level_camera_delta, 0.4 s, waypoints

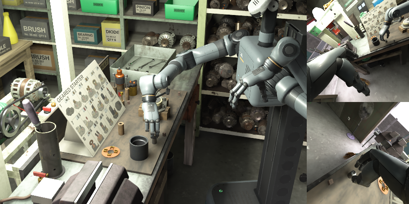R -2 979 1446, 0 100 -3, 8 -3 -100, 27, tips 17 25 123, 26 69 125, 6 69 125, -13 40 67. L 330 672 1193, 0 100 -1, 100 0 8, 96, tips 17 13 122, 29 -106 123, 6 -107 125, -18 -107 121. Base. Camera 1848, 0 49 87, 100 1 0

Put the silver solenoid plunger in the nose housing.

R500524500500500500501t500500500i500500500m500500499r500500499 L499500501501500500500 B500500500
